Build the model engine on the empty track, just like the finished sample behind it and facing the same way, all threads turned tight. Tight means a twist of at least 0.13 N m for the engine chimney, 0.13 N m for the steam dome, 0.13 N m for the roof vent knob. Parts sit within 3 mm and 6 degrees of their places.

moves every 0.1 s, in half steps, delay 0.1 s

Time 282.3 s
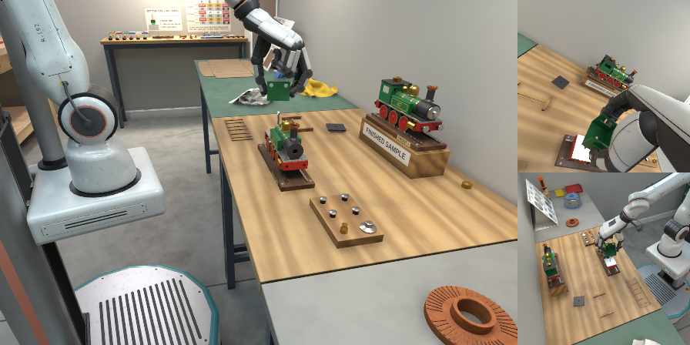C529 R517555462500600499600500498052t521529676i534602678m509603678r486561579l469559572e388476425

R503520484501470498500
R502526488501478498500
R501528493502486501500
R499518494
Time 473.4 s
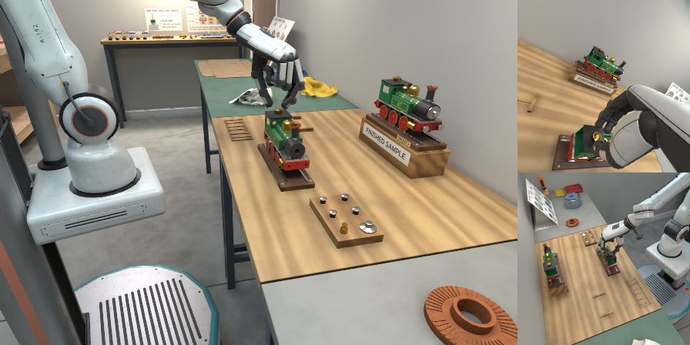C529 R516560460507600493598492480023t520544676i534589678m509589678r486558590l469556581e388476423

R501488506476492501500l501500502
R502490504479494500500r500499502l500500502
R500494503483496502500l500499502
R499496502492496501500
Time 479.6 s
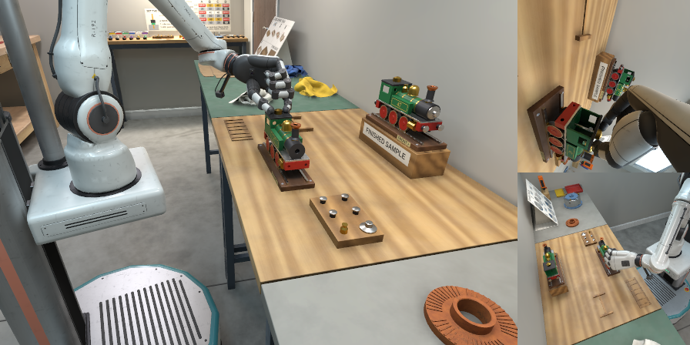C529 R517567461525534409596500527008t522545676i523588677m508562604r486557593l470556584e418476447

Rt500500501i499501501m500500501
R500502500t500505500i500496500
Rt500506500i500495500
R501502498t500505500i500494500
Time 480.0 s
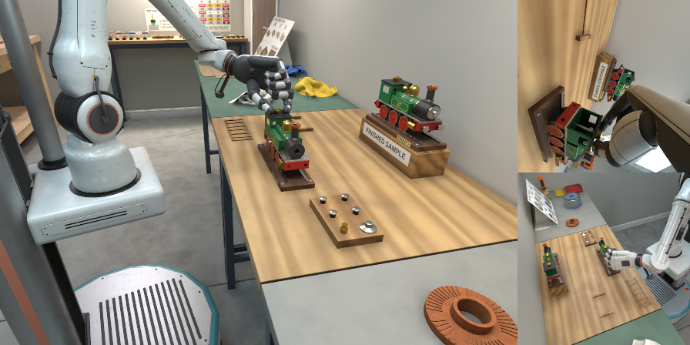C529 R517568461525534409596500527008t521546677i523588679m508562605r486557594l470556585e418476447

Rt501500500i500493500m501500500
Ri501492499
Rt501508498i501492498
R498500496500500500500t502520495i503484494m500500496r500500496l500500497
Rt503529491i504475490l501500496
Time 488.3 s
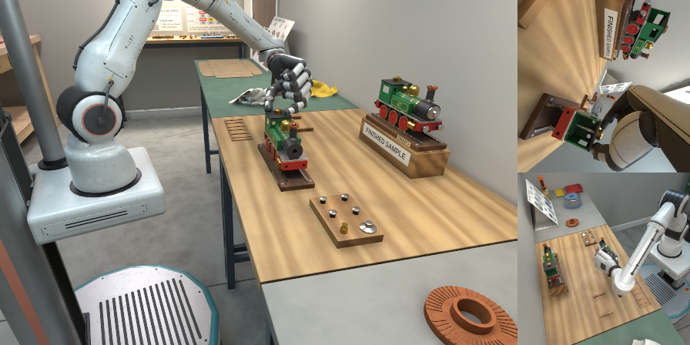C529 R518568461458534416589500455018t520539676i521595678m509563595r486558585l469557577e447492468

R500494497t501503500i500498500m500499508r500499507l501499506
R499478494t502507499i501493499m500500501r500501503l501500503
R502462486501500498500t501508498i501492498m500500495r500501497l501501496
R508460460507502495500i501493499m500500495l501501496
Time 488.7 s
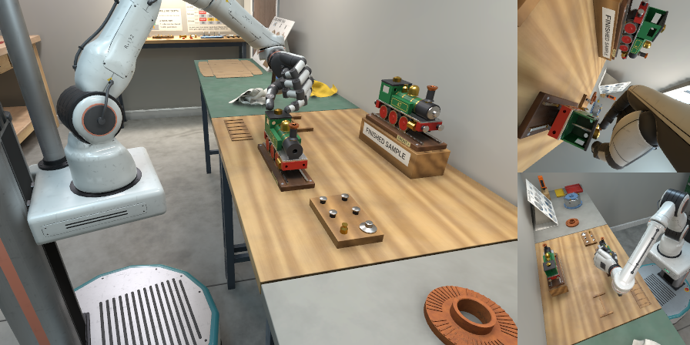C529 R518565460458534416589500455012t522544676i522592677m509562602r486557591l469556582e446491467

R518468432512502492500t499495501i499502501m500500503r500500503l500500502
R523470410515504489500m500500507r500500506l501498504
R524472403516504487500m500500503r500501505l501499504
R525478398517504486500m500501502r500500502
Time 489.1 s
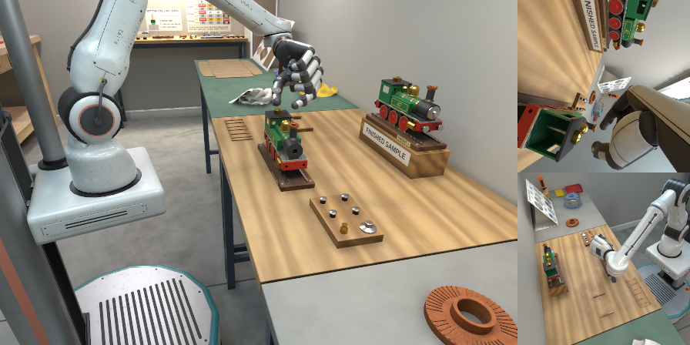C529 R522558445458544420588498453014t521541676i522593678m509561604r486557592l470555583e442485458

R526482397517504486500
R526490397517504486500l500500501
R525498396517504486500
R525506396516504484500
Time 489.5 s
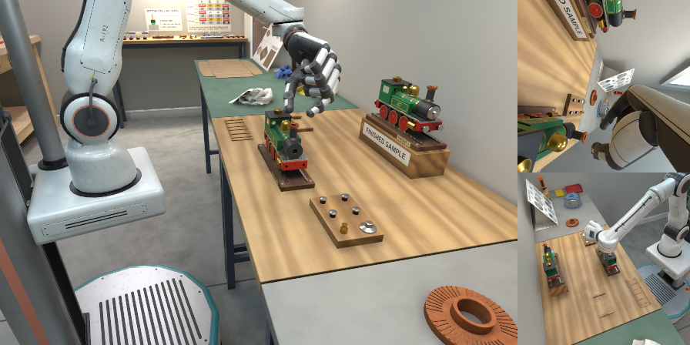C529 R529557421460559430585496448016t521540677i522593678m509562605r486557594l470555585e435479444

R524510400516502484500
R522514409516502484500
R520516417514502486500
R515516435509500489500
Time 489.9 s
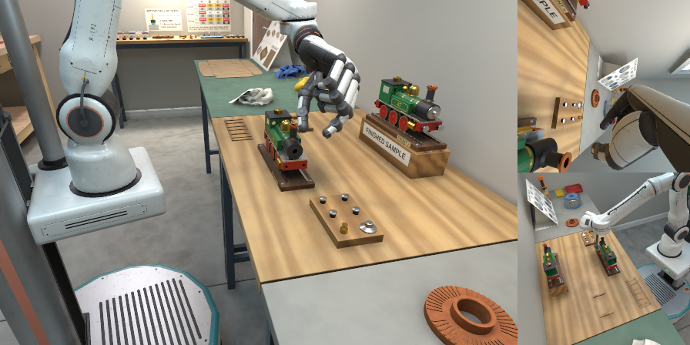C529 R534560401464571439583495445016t521540677i522593678m509562605r486557594l470555585e432478437

R510510454506500492500
R505504478
hold
hold
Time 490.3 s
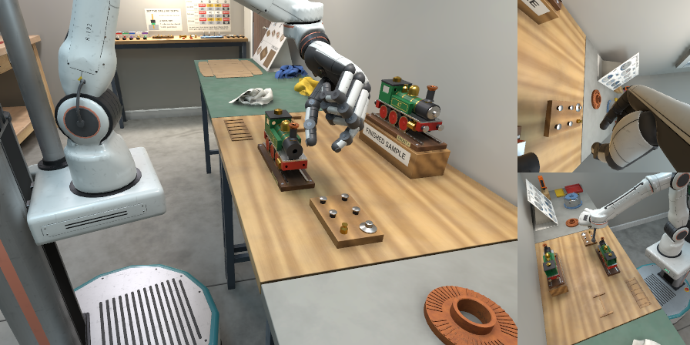C529 R536562395466574442583494444016t521540677i522593678m509562605r486557594l470555585e432478435

hold
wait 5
Rt501498500i500503501
Rt500486502i499516503
Rt500467503i499530503
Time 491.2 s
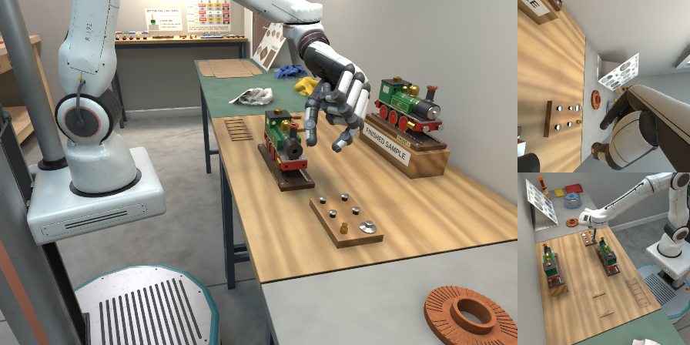C529 R536562395467574441583493445017t521540677i522594678m509562605r486557594l470555585e432477435

Rt500459500i499544498
Rt501462496i501533496
Rt500476496i501522496
hold
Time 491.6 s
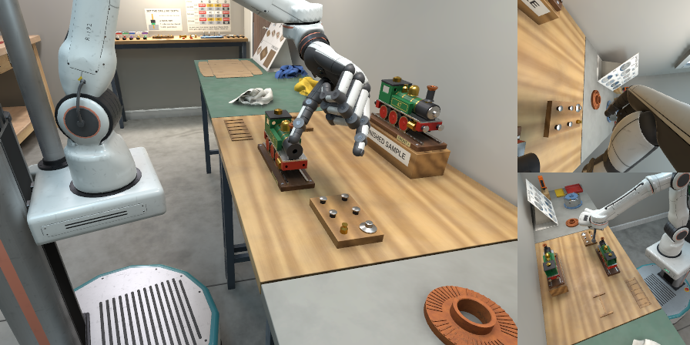C529 R536562395467574441583493445083t521496678i521639678m509562605r486557594l470555585e432477435

Rt500496499
hold
hold
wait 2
R502496478504502495500t500506502i500495502
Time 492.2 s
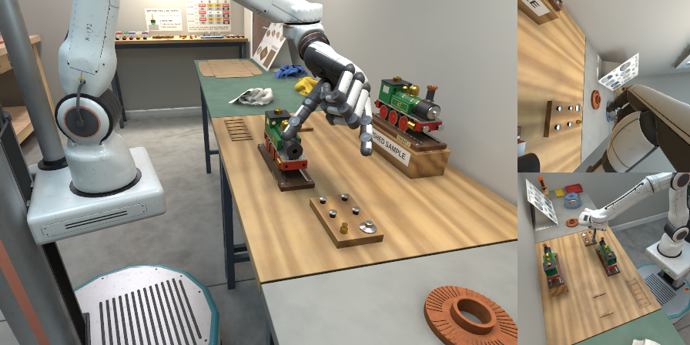C529 R536562395467574441583493445099t521484675i521648676m509562605r486557594l470555585e432477435

R507496454508502494500t500512502i500487502
R512496427511502491500t500515501i500483501
R515496411513504487500t500511500i500488500
R516496406516504487500t500509499i500490499
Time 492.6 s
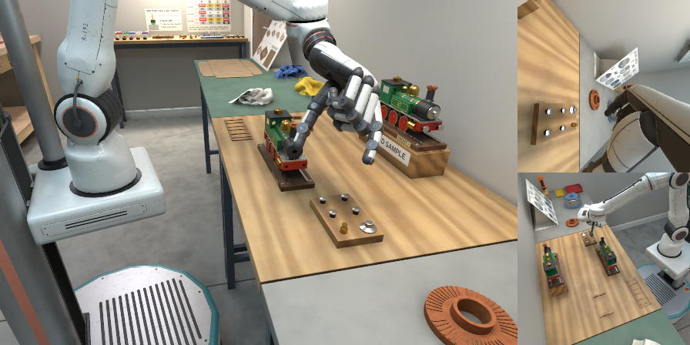C529 R538562384469579446582493443077t521499677i521632678m509562605r486557594l470555585e431477433

R513496412514504486500t500511500i500488500
R510496432509502489500t500512500i500487500
R506498455506502492500t500512500i500487495
R504498480t500510499i500488488
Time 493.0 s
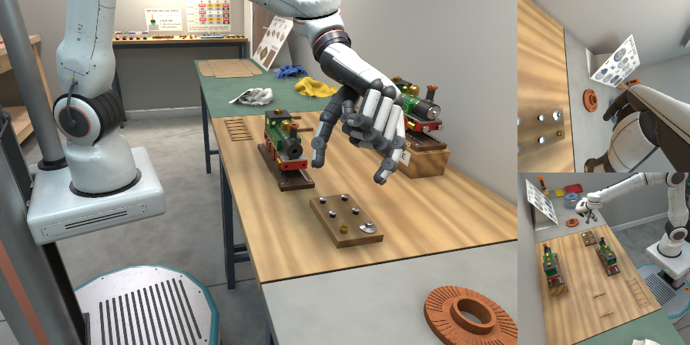C529 R542562367474586455579493440056t521512677i521617678m509562605r486557594l470555585e431477428

R499498494t500509496i501488481
Rt500509490i502489485
Rt501510482i502490492
Rt501506486i502490498
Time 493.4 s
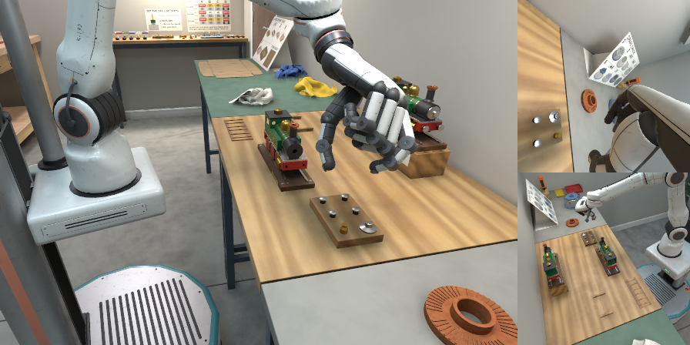C529 R542562366475586456579492439033t522526669i523599657m509562605r486557594l470555585e431477427

Rt501505489i501494500
R500504500t501508495i500495500e500506500
R500520500t501510497i500497500e500522500
R497536500t501509499e500536500
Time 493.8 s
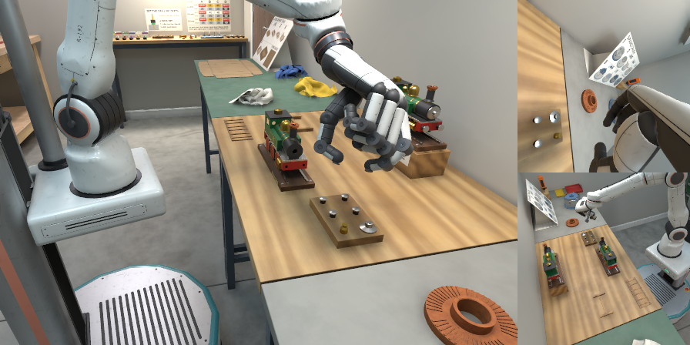C529 R542563366475586456579492439019t523536655i524591657m509562605r486557594l470555585e431478427

R497546500t501504500e500542500
R500546500t501502500e500542500
R500540500t500502500e500540500
R497526500t500499499i500498499e494538501
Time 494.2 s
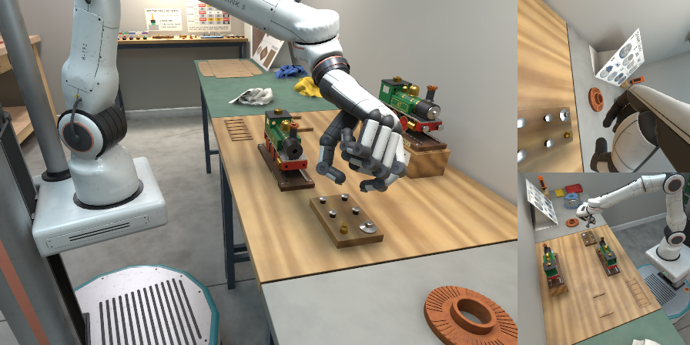C529 R542573366475586456579492439012t524542655i525589657m509562605r486557594l470555585e432486427

R497508500t500502499i501496498m500500498r500500498l500500498
Rt500501500i500499500m499500500r499500500l501500500
Rt500503500i500498500m500500499r500500499l500500499
Rt500501501i499502501m500500502r500500501l500500501
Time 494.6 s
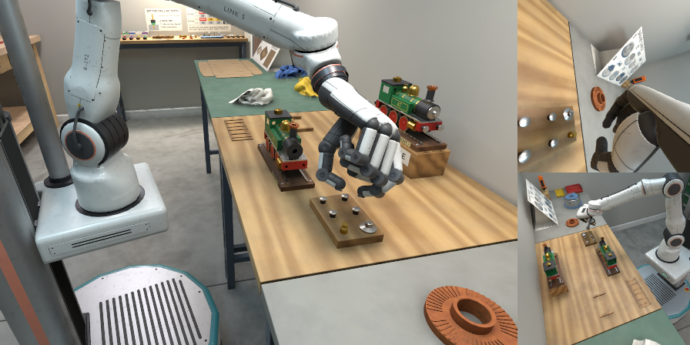C529 R542575366475586456579492439009t524544654i525587656m509562604r486557593l470555584e431491427

hold
R499504502
R499518502
R499534502
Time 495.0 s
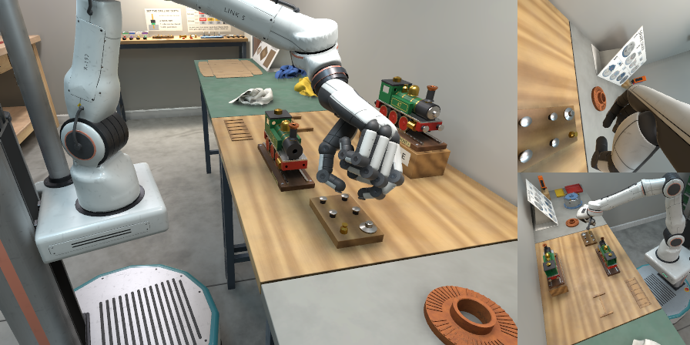C529 R542577366475586456579492439009t524544655i525589657m509562606r486557594l469555585e432491427

R499548502500498500500
R499554502
R497546500
R497534500
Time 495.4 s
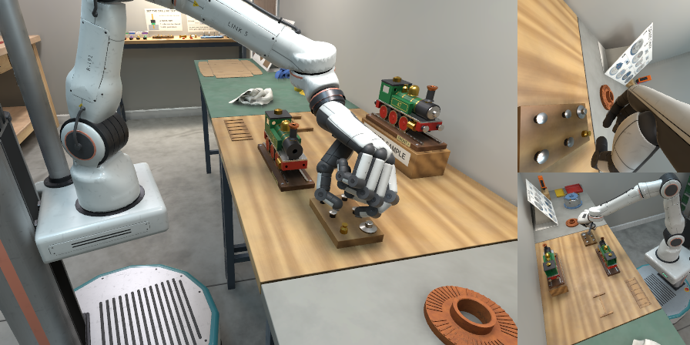C529 R542587366475586456580492440009t524544655i525589657m509562606r486557594l469555585e434492427

R497516500
R499504502
hold
hold
R498510499
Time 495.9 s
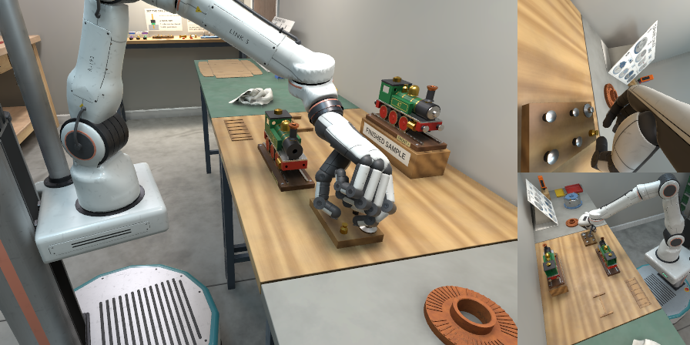C529 R542590366475586456580492440009t524544655i525589657m509562606r486557594l469555585e436493427

R498524499
R497526500
R499516502
R499506502
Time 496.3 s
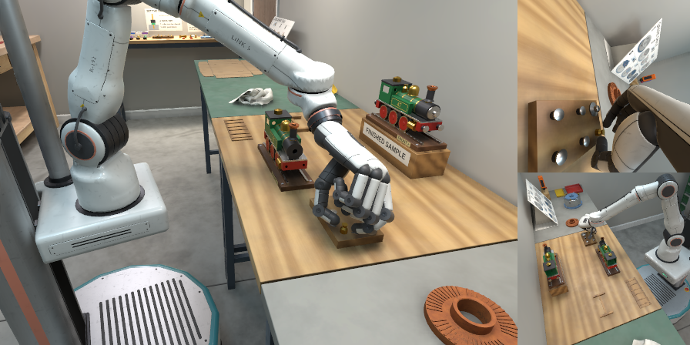C529 R542595366475586456580492440009t524544655i525589657m509562606r486557594l469555585e438493426

hold
hold
Rt500505500i501495500
hold
Rt500504500i501495500
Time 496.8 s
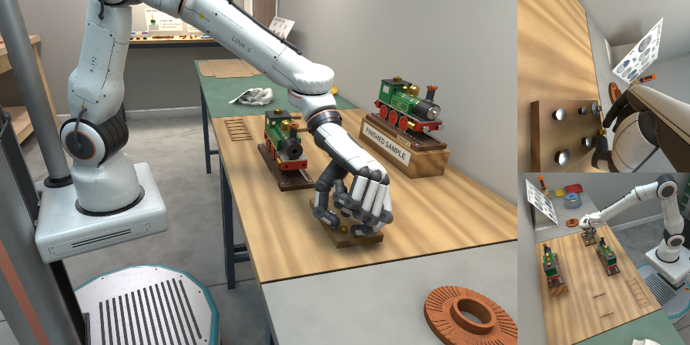C529 R542595366475586456580492440006t524547655i525587657m509562606r486557594l469555585e438494426

Rt500503500i500495500
Ri500495500
Rt500503500i500495500
Rt500504500i501494500
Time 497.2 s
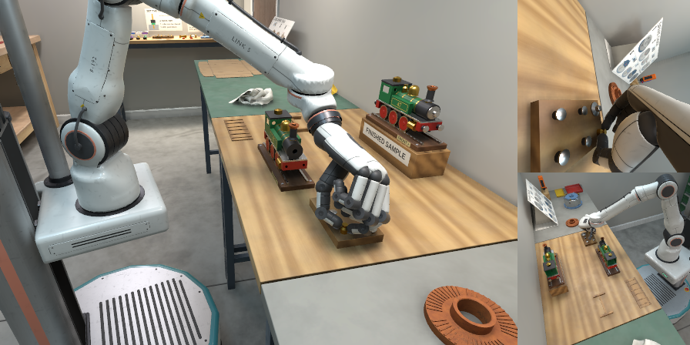C529 R542595366475586456580492440000t524551655i526581657m509562606r486557594l469555585e438494426

Rt500500499i500498499m500500499
Rt501502497i501497497m500500496r500501496l501501497
Rm500499495r500500496l501501496
R500496500t501505499i501496499m500500495r500500496
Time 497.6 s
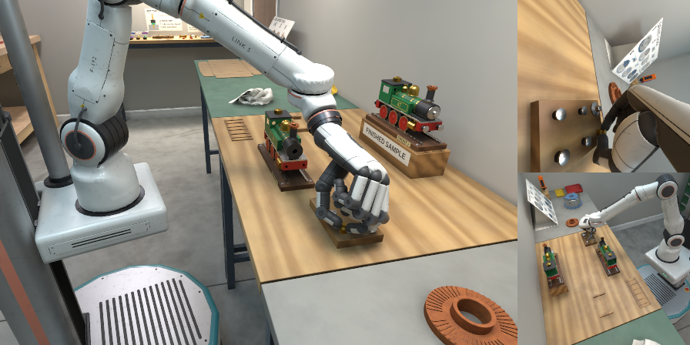C529 R542595366475586456580492440000t525551654i526579656m509562602r486557591l470556582e438494426

R500486500m500500495r500500496l501501496
R497480500t500504499m500500496r500500496
R497478500m500500496r500501496l500501497
R495476509500498500500i500496498m500501496r500501497l500501497
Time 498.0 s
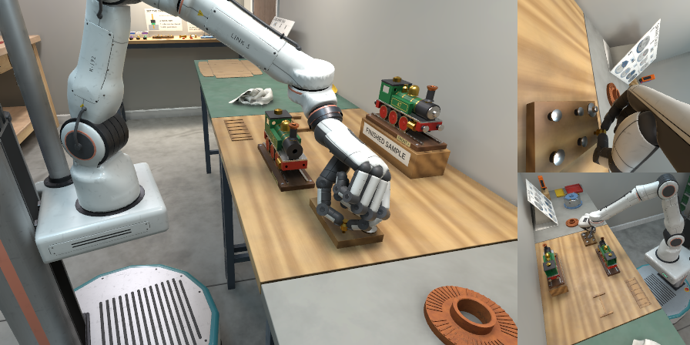C529 R542593366475586456580492440000t524551655i526579657m509562597r486557586l470557578e437493426

R491470526500492500500
R484460547500486500500m500501498r499502498
R479452566500480500500
R476446579500476500500
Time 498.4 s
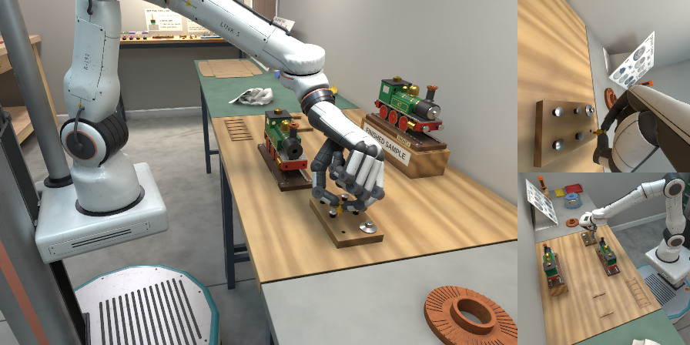C529 R540584375480586453585492449000t524551655i526579657m509563593r486559583l469558576e427490429

R474442585502476501500
R472442586502476501500
R471442588502474501500
R472442586502474501500
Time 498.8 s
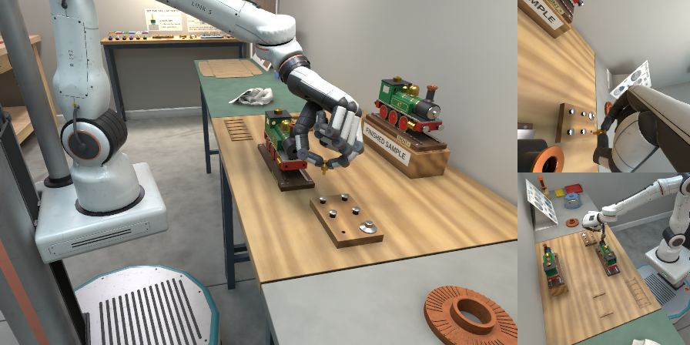C529 R535573391489586449593491464000t524551655i526579657m509563593r486559583l469558576e414488432

R472440586503474503500
R474446585503476503500
R474450588504476501500
R471458591503474503500
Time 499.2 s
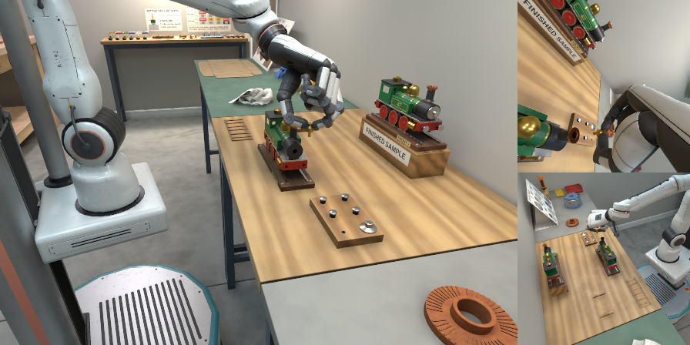C529 R529560413500586448598491485000t524551655i526579657m509563593r486559583l469558576e396488430

R469470597502470501500
R470492598502470501500
R469510599503470503500
R471524593503472503500
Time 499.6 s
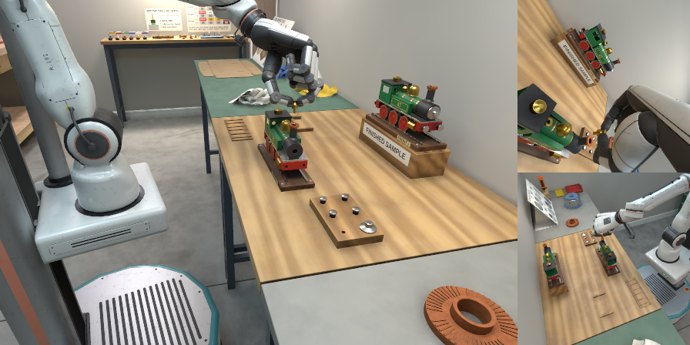C529 R524556431510585449599491505000t524551655i526579657m509563593r486559583l469558576e389489426

R477536577504476501500
R484542554504484501500
R492542525503492503500
R498534506
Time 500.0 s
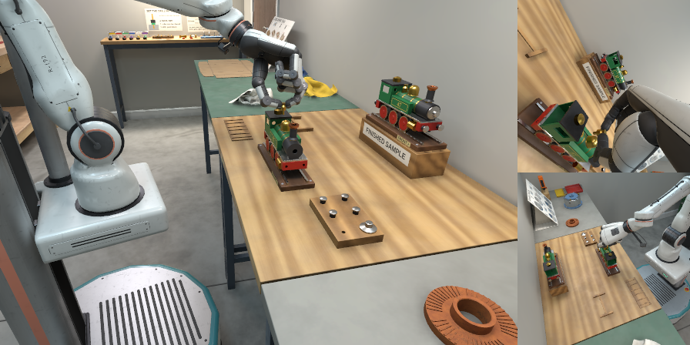C529 R520565446518586451598492520000t524551655i526579657m509563593r486559583l469558576e387490422

R500524500
R500512500
hold
hold
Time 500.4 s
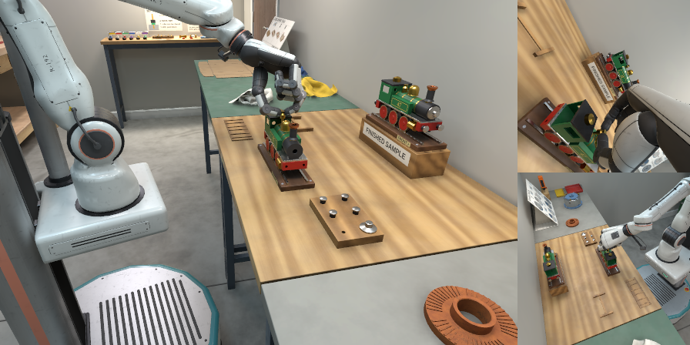C529 R520568447517586452598492520000t524551655i526579657m509563593r486559583l469558576e387490423

hold
R500500500503500500500
R498500499504500501500
R500500497504500501500
R501500498
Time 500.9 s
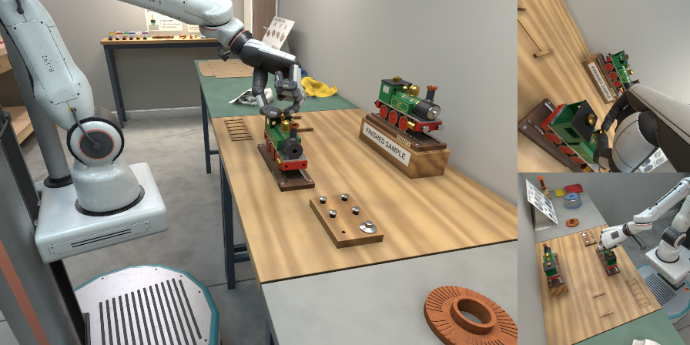C529 R520569447517587453598492520000t524551655i526579657m509563593r486559583l469558576e387490423

R500506500503500500500
R498510499
R500508497
R500506500
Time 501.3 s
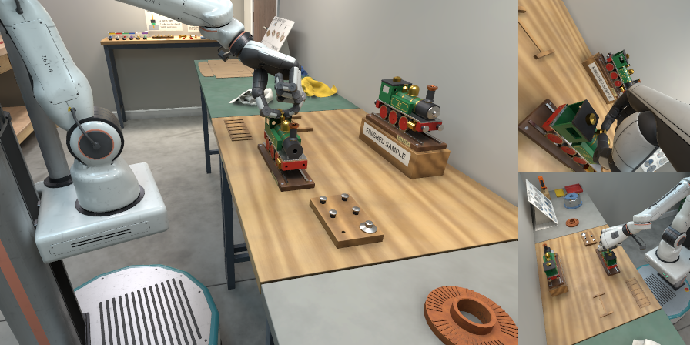C529 R520570447517588455598492520000t524551655i526579657m509563593r486559583l469558576e386490423

R500504500
hold
hold
R498504499
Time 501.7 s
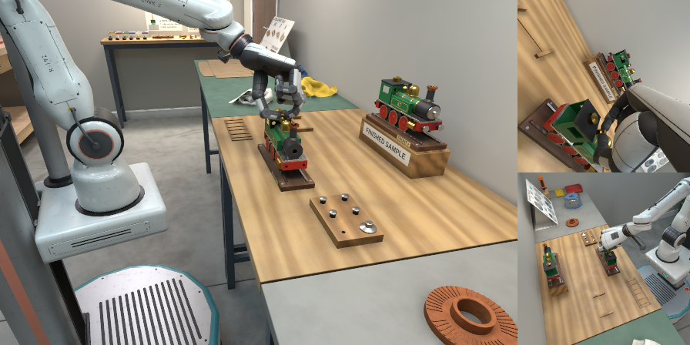C529 R520571447517588455598492520000t524551655i526579657m509563593r486559583l469558576e387490423

R498508499
R500510500
R500508500
R500506500
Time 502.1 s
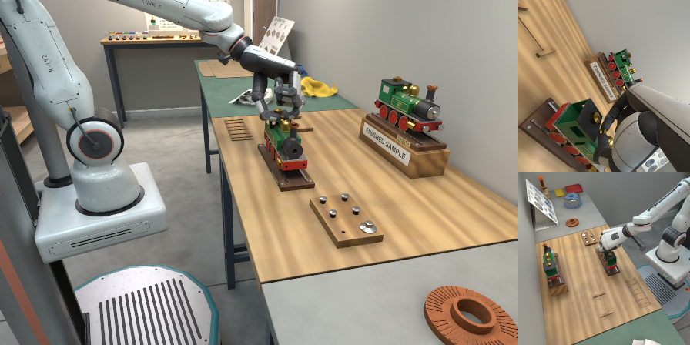C529 R520573447517588455598492520000t524551655i526579657m509563593r486559583l469558576e387490423

hold
R500502497
Rt502503499
hold
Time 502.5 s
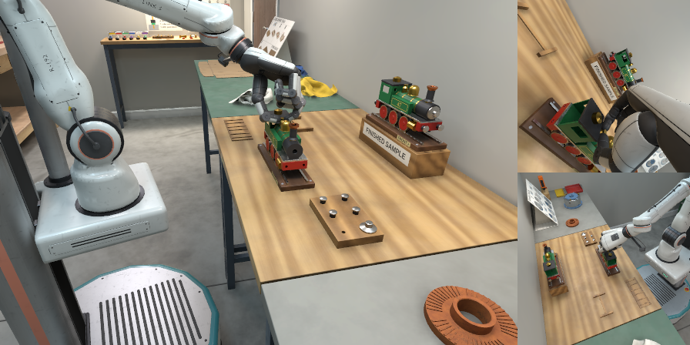C529 R520573447517588455598492520000t524551654i526579657m509563593r486559583l469558576e387490423

hold
R500502500t500502500i500498499
Rt499500500i500499500
Rt500499500i500501500
Rt501498500i500502500
Rt501498500i500503500
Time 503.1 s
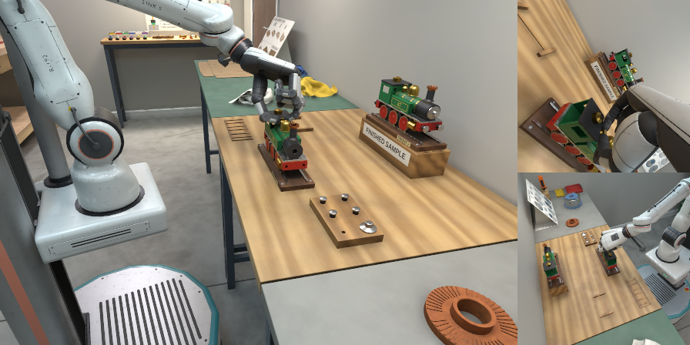C529 R520573447517588455598492520000t524550655i526579657m509563593r486559583l469558576e387490423

Rt500497500i499503500
Rt500493500i499509500m500499505r500499503l500499502
Rt500495500i499507499m500500503r500497505l499500504
Rt500498500m500497506r500497505l500500504
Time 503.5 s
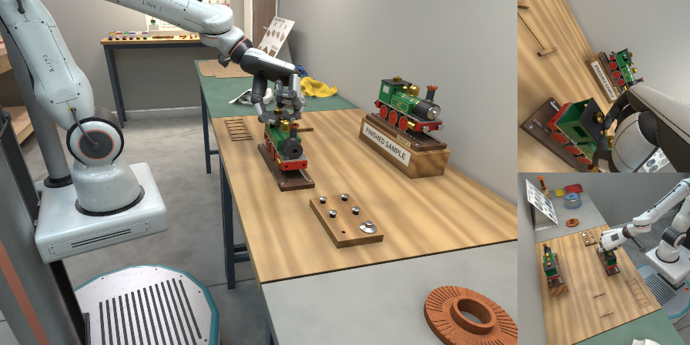C529 R520574447517588455598492520006t524546655i525585657m509563594r486559584l469558576e387490423

Rm499500508r500498504l501500502
Rr500500503l501500502
Rm500500503r500500503l500500502
R498488499m500500502r500500503l500500502
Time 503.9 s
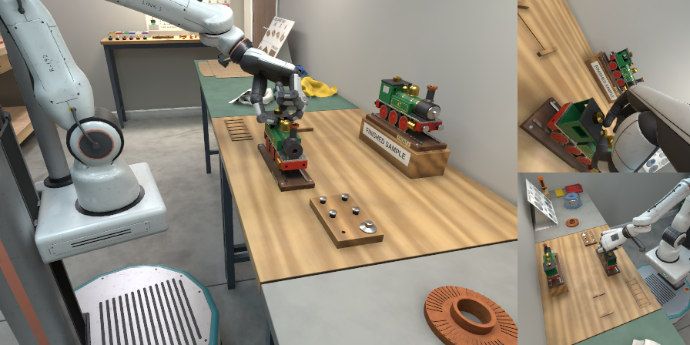C529 R520574447517588455598492520010t524544655i525590656m509562603r486556590l469558580e387490423

R500470497r500501502l500499502
R506454490497506500500r500501502
R516446474492516504500l501499501
R525452461488522505500l501499501
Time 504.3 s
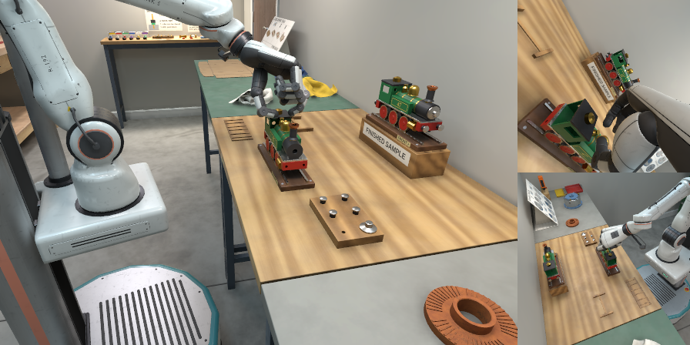C529 R520568446516587454598492518010t524544655i525590656m509561604r486557593l469557583e387490423

R531466450485528506500l501499501
R534482447484530507500l501499501
R535492446482532509500
R534498447481530507500
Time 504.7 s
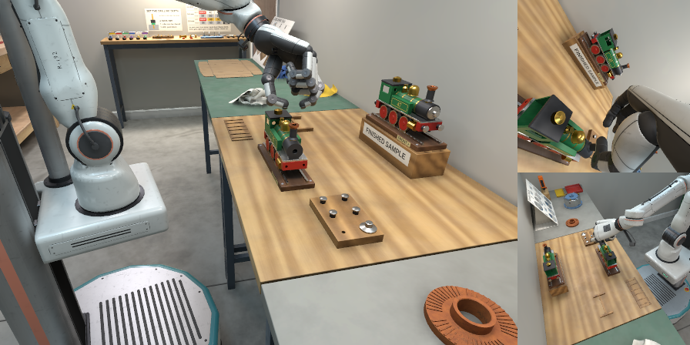C529 R526560435502583445600497499010t524544655i525590656m509561605r486557594l470556584e397488428

R535500446479530506500
R535502443481532507500
R535504443481532507500
R535508443481530507500
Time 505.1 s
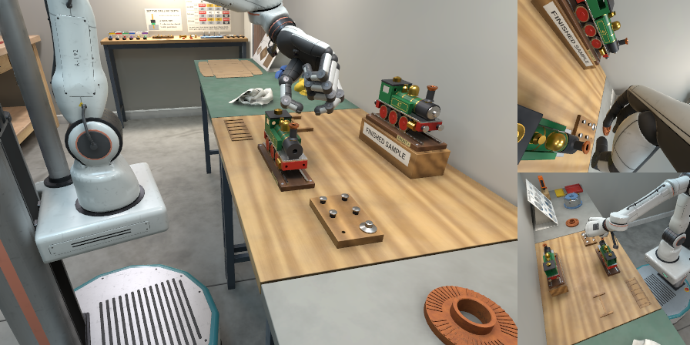C529 R532559423483576437597502476010t524544655i525590656m509561605r486557594l470555584e414488434

R535516443481530507500
R535532443481530507500
R533552444479528506500
R533568442479530506500
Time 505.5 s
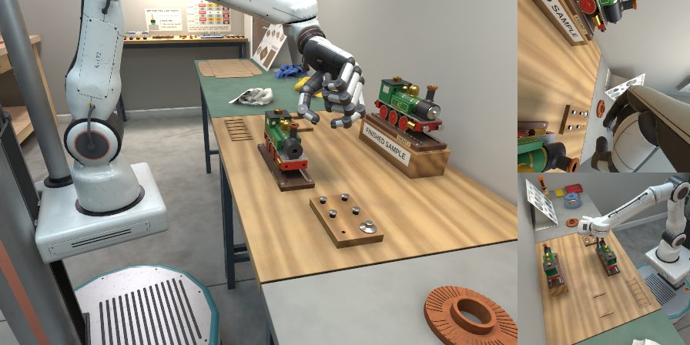C529 R539562411464566434589503454010t524544655i525590656m509561605r486557594l470555584e434492439

R533578442482530506500
R531584445484528507500
R528580451484524507500
R522568461486518504500
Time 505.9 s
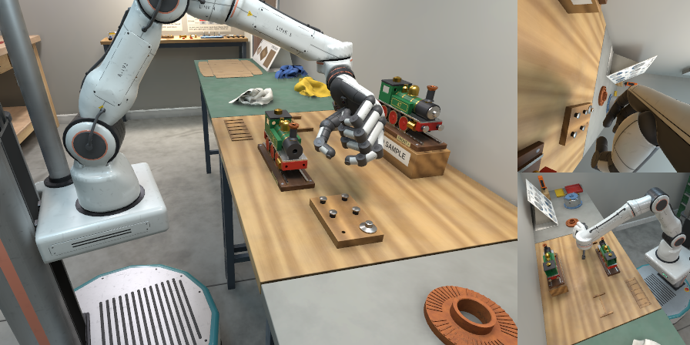C529 R545578399446556437576500434010t524544655i525590656m509561605r486557594l470555584e457504441

R511552475492510501500
R502532488
R500514497499500502500
hold
